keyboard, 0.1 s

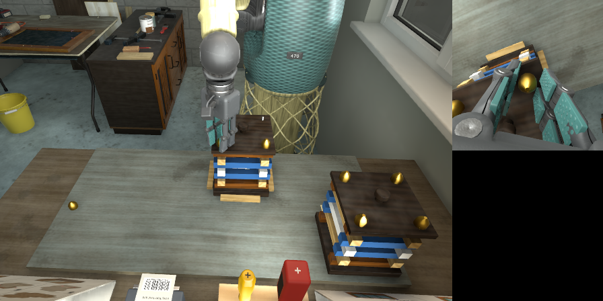R -13 467 566, 0 100 0, -77 0 64, 30. Base. Camera 1514, 0 67 74, 100 0 0

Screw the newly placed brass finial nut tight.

> s1 q12
